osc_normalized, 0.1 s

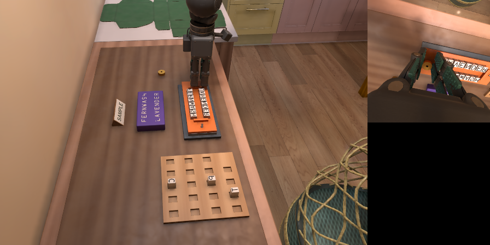R 695 -93 59, 0 -1 -100, -17 99 -1, 24. Camera 630 606 555, 11 -71 -70, -99 -16 1

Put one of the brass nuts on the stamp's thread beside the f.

[0.000, 0.000, 0.000, 0.000, 0.000, 0.000, 0.33]
